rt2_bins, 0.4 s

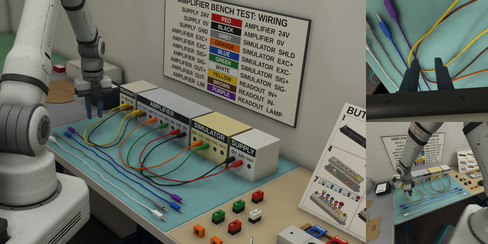R 550 102 89, 0 -1 -100, 72 -69 1, 24. Base. Camera -719 -658 700, 86 31 -40, 35 -94 4

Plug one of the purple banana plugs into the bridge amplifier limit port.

0 137 192 111 128 128 173 200 128 128 128
